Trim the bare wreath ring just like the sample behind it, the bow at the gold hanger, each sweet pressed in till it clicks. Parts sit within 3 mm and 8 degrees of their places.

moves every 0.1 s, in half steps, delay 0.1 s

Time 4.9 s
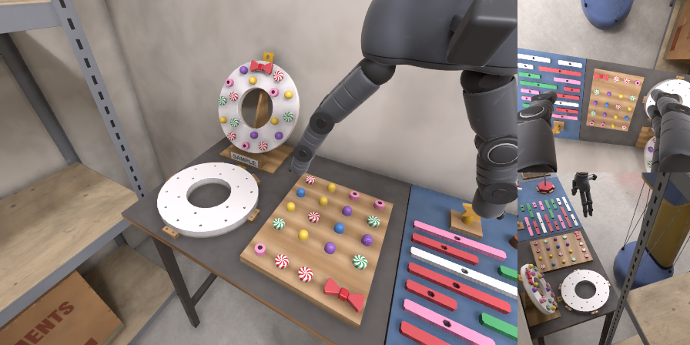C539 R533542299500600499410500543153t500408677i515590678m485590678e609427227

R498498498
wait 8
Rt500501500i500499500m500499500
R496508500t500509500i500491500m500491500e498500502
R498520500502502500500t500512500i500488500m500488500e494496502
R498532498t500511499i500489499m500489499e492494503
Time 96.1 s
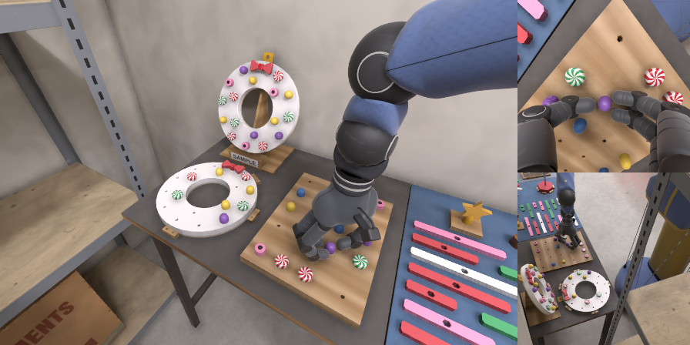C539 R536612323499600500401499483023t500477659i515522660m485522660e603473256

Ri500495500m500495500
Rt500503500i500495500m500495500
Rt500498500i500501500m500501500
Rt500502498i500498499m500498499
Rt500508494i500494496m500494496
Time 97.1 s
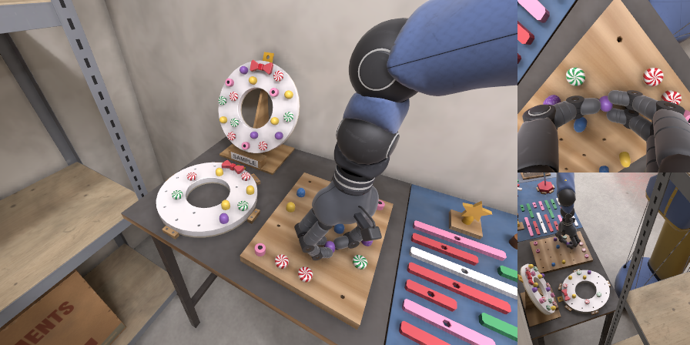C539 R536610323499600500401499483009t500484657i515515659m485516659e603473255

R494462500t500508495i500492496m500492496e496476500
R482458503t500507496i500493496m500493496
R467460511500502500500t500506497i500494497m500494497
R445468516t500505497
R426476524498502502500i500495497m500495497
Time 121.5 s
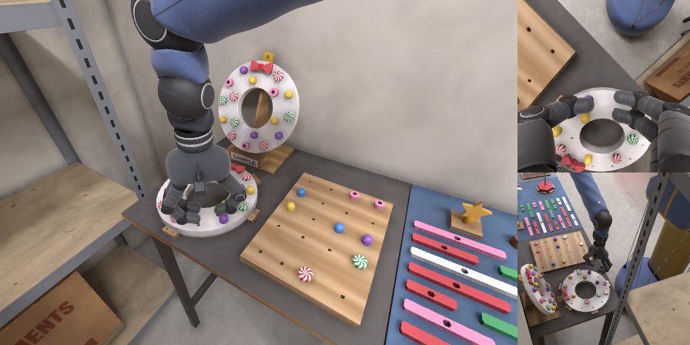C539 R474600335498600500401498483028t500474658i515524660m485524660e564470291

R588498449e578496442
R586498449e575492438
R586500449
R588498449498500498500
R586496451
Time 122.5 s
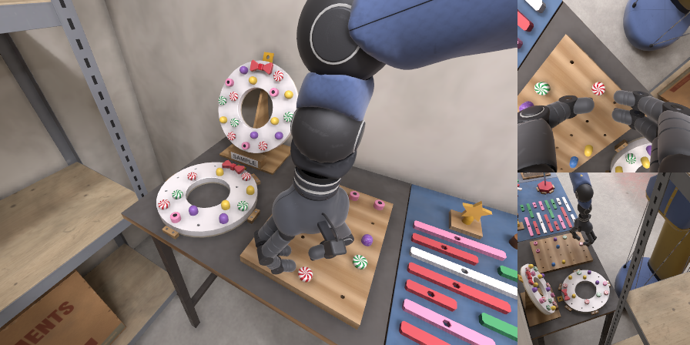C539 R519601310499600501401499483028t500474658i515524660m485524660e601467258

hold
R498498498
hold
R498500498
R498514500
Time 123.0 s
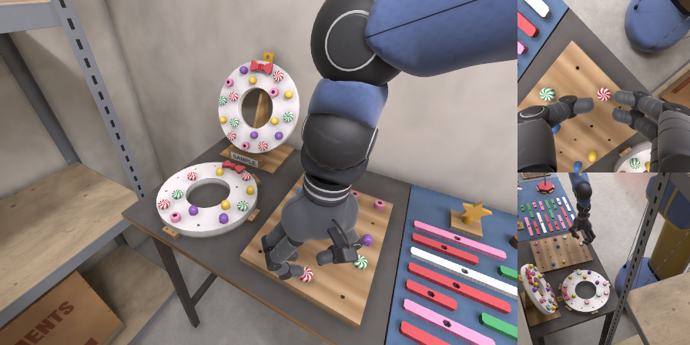C539 R521602309499600500401500483028t500474658i515524660m485524660e602468256

R500528500
R500534500
R498532500e496522506
R496524500
R496514500
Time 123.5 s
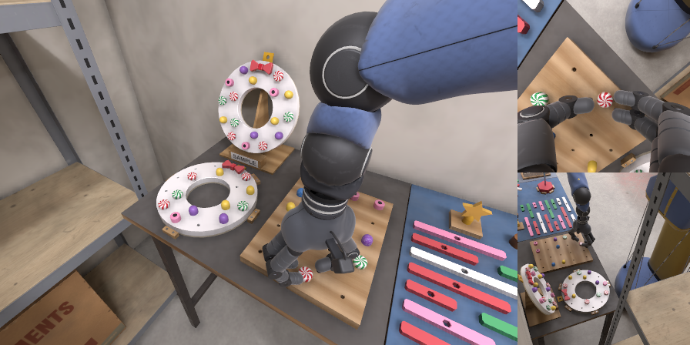C539 R521609309500600500401500483028t500474658i515524660m485524660e602473257

hold
R498500498
Rt500505500i500496500m500496500
Rt500506500i500495500
Ri500495500m500496500
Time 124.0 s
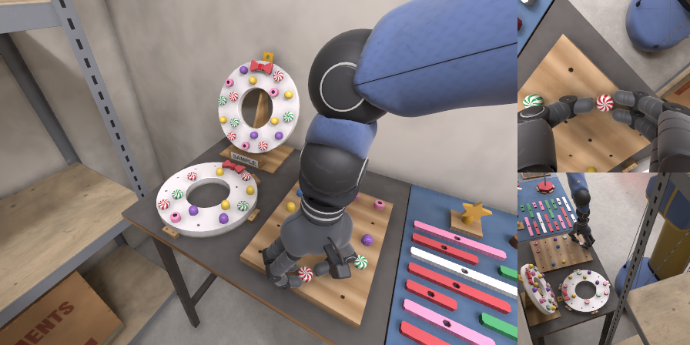C539 R521611309500600500401500483026t500475658i515523660m485523660e601474258

Rt500503501i500495500m500496501
Rt500498501i500495500m500496501
Rt500498500i500499499m500499500
Rt500505496i500495497m500496497
Rt500513493i500491495m500492495
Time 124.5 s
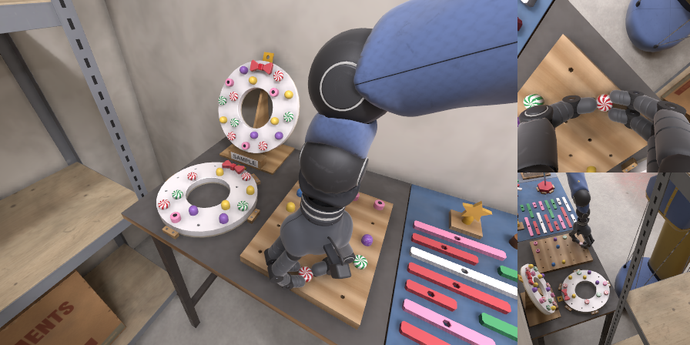C539 R521611309500600500401500483018t500478659i515518661m485518660e601474258

R498496498t500515491i500488494m500489494
R498488498t500511495i500490495m500492496
R498480500t500508496i500492496m500493497
R498468500
R496462500m500494496
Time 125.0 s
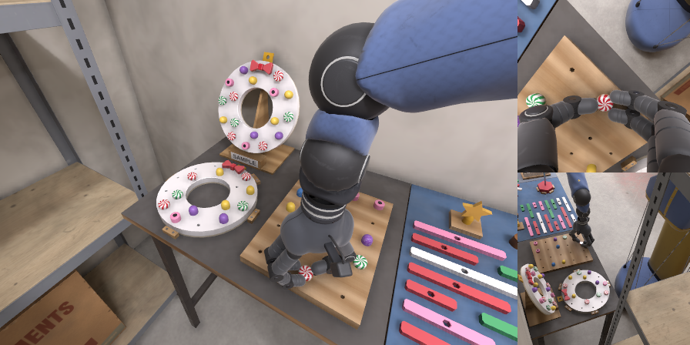C539 R521609309499600500401500483016t500480658i515518661m485518660e602473257

R484458505500494500500t500507497m500494497
R469460512500486500500i500493496e483472517
R450468524498480500500e469476537
R434476533498476500500e454486552
R423486538500474500500e445494561
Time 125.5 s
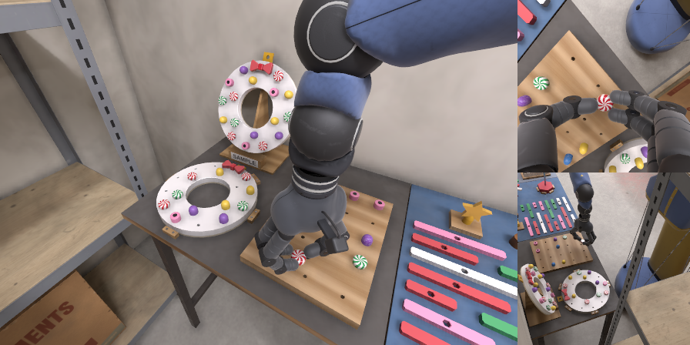C539 R515600312499600500403499474016t500480658i515518661m485518660e598466261

R415490543500474500500t500506497e439500565
R411496543500474500500e431504568
R409498543500474500500m500495497e427504566
R411498543500476500500e430504560
R411496543500476502500e428504556
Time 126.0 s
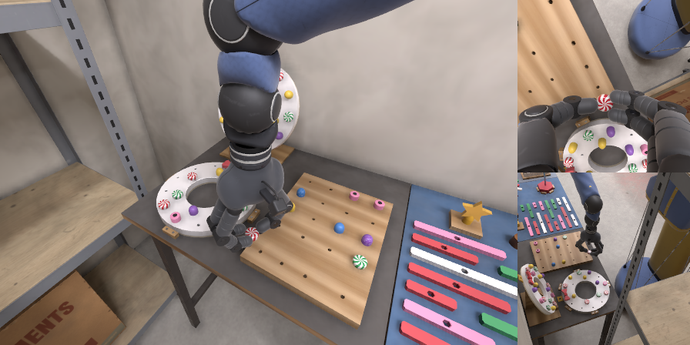C539 R493598323499600499412499452016t500480658i515518661m485518660e580465279

R411498543502474502500e428504552
R411498543502474500500
R421500538500474500500t500507497i500492496m500494497
R430502534500474502500t500506497i500493496
R450504524500478502500
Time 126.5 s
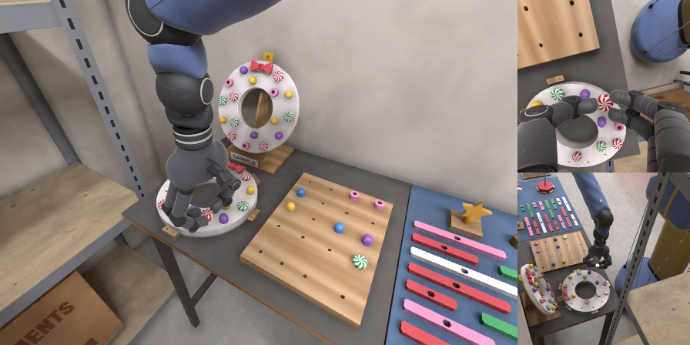C539 R471598335499600498426498432016t500480658i515518661m485518660e559465294

R465504517502484500500
R481502508502492500500
hold
hold
hold
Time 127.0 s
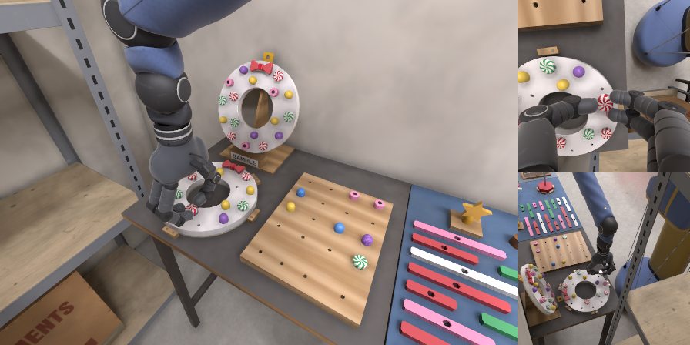C539 R463600339499600498435498424016t500480658i515518661m485518660e551466298

R504512500
R508528499e500516502
R508532497
R502526498
R500524498
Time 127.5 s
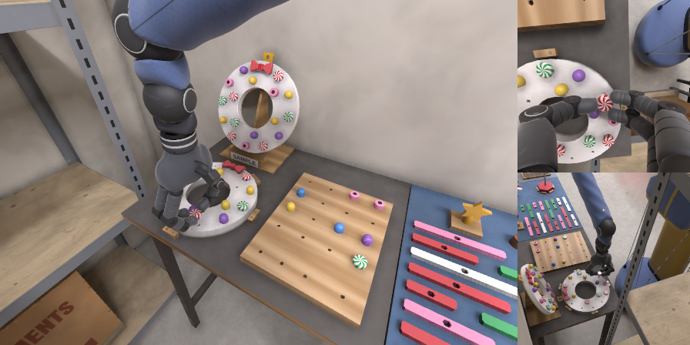C539 R464604339498600498435498424016t500480658i515518661m485518660e552468298

R498524498
R498514498
R498504498
hold
hold
R498498500
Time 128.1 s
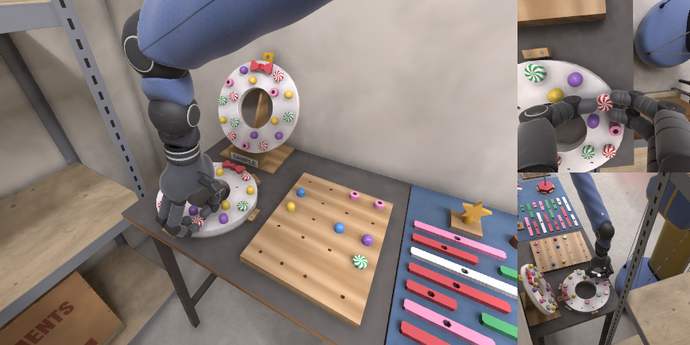C539 R465609339498600498435498424016t500480658i515518661m485518660e552472298

hold
R498506500t500506498i500492495
R498514498
R498520498
R498524498t500507497m500494497
R498524498t500511495i500490496m500492497
Rt500514493i500487495m500490495
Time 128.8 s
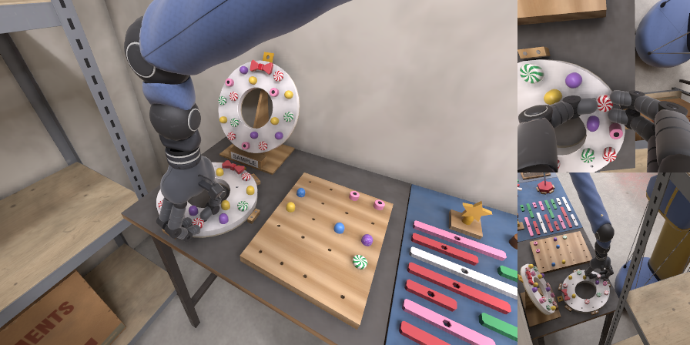C539 R464611339498600499435498424016t500479657i515518659m485517658e552474299

Rt500516493i500486494m500488495
hold
Rt500512495i500489496m500491497
R498510498t500504499i500496499m500497499
R498502498t500499500i500501500m500501500
R498500498t500497500i500502500m500502500
R498498498t500496500i500503500m500503500
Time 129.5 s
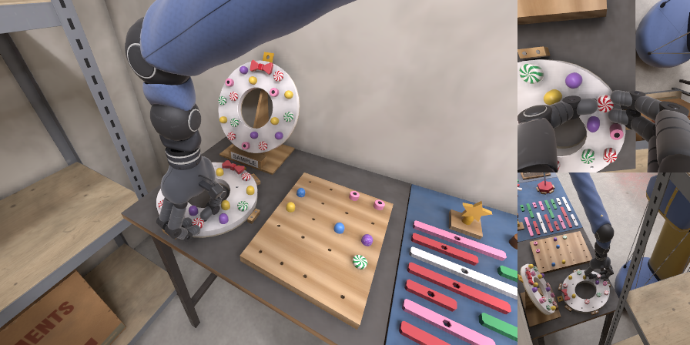C539 R465612339498600498435498424017t500479656i515519659m485518658e552474299

R498494496i500503500m500503500
R498488498
R498482498t500499501m500502501
R498474498t500499502i500502501m500503501
R498468498t500499502m500503501
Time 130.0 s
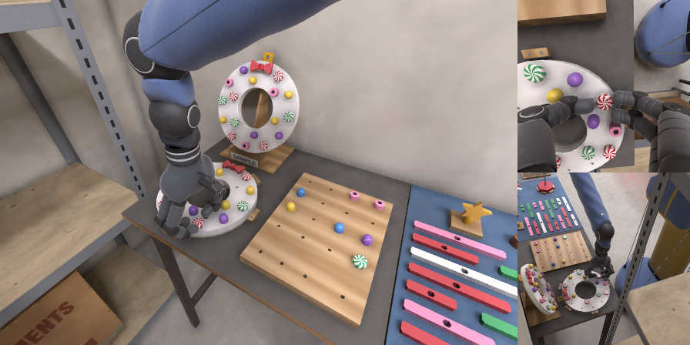C539 R465609339498600499435498424025t500475657i515523659m485522659e552473298

R500466500t500499501m500502501e504476496
R514468495500502500500e511478491
R531472490500506500500e531480482
R555478482500508500500
R575484478500510500500
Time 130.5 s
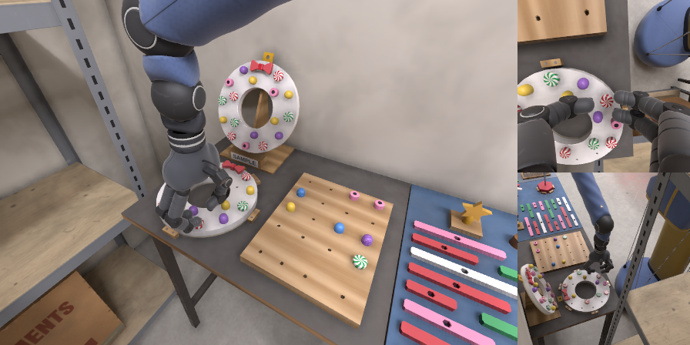C539 R470601338498600499433498426027t500474658i515524660m485524660e556467295

R592490473500512500500
R602496470500512498500e578494446
R606498470500512498500e579490440
R604498468500510498500
R604498470500510498500
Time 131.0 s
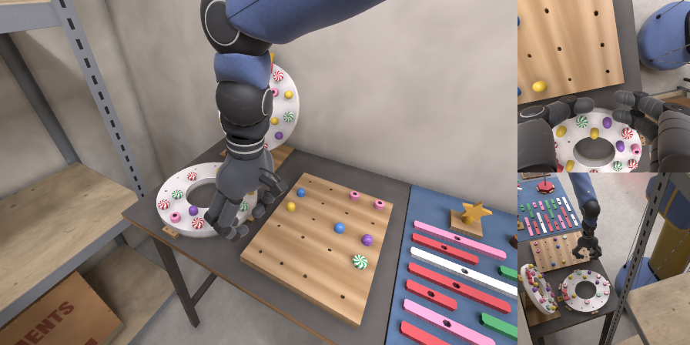C539 R496600330499600500426499433027t500474658i515524660m485524660e576464282

R606498470500512498500
R606498470500512500500e574496424
R606498468500512500500e566494425
R604498468500512498500e562498425
R602498470500510498500e558502425
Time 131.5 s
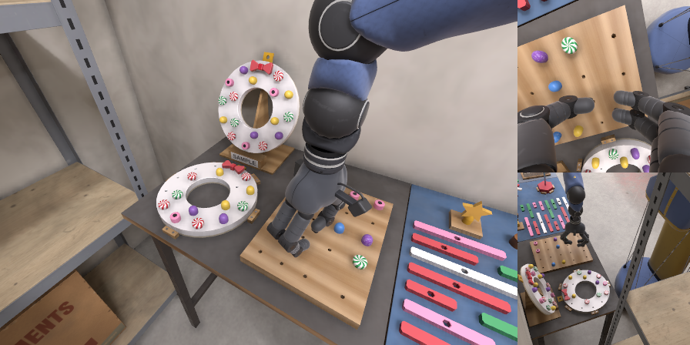C539 R525600322499600500419499442027t500474658i515524660m485524660e597462261

R594498472500510498500e551502430
R580502476500512498500e541506441
R559506481500510498500e529510458
R539504489500508498500e518506473
R518502495
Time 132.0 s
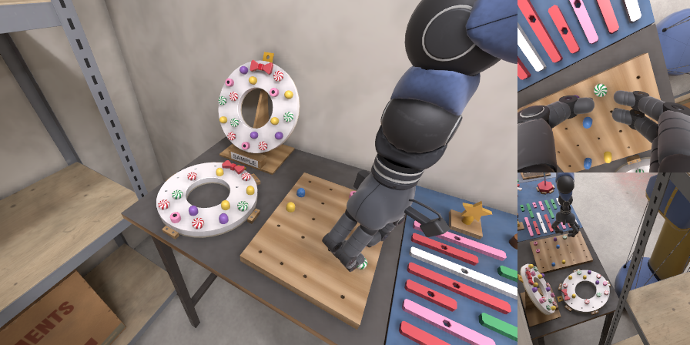C539 R547601315499600500414500449027t500474658i515524660m485524660e609463244

R504498498
hold
hold
R498514500
R498530502
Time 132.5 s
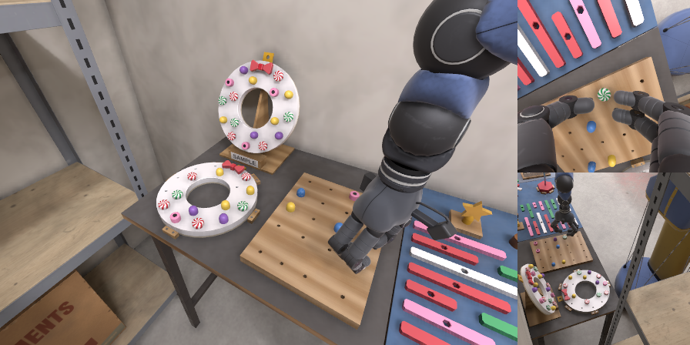C539 R548602315500600500413500450027t500474658i515524660m485524660e610463243

R498536500
R498532500
R498524498
R498514498
hold
